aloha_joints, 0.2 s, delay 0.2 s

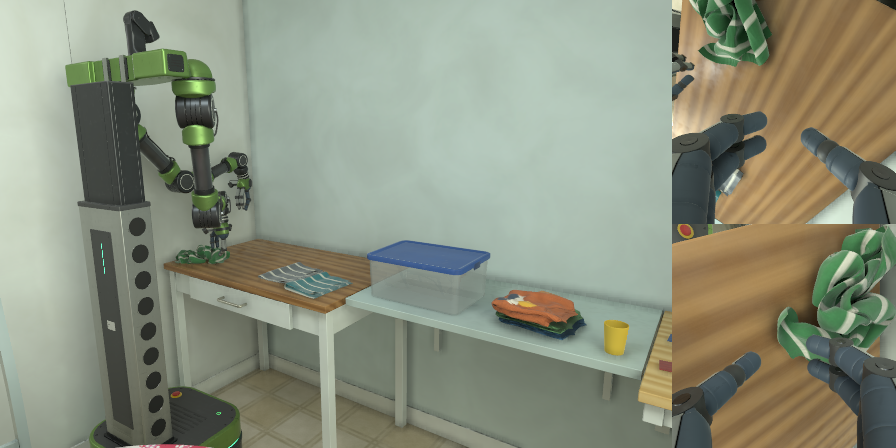R joints -41 5 92 -6 -107 -32, 414 93 863, 15 45 -88, 28 83 48, 39, tips 0 -29 146, 12 27 147, -12 28 147. L joints -3 35 73 -5 -85 -159, 675 174 1012, -25 -14 -96, 92 28 -28, 29, tips 0 23 145, 12 -23 147, -12 -22 146. Torso joints 718. Base. Camera -1059 -1561 1400, 81 55 -20, 56 -83 -2
[-0.059, 0.615, 1.277, -0.091, -1.485, -2.771, 0.23, 0.000, 0.023, 0.145, 0.012, -0.023, 0.147, -0.012, -0.022, 0.146, -0.707, 0.094, 1.599, -0.109, -1.860, -0.564, 0.31, 0.000, -0.029, 0.146, 0.012, 0.027, 0.147, -0.012, 0.028, 0.147, 0.718, 0.000, 0.000, 0.000]

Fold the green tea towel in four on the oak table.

[-0.073, 0.617, 1.274, -0.119, -1.492, -2.858, 0.23, 0.000, 0.023, 0.146, 0.012, -0.023, 0.147, -0.012, -0.022, 0.147, -0.724, 0.113, 1.579, -0.124, -1.865, -0.611, 0.32, 0.000, -0.028, 0.146, 0.012, 0.027, 0.147, -0.012, 0.027, 0.147, 0.718, 0.000, 0.000, 0.000]
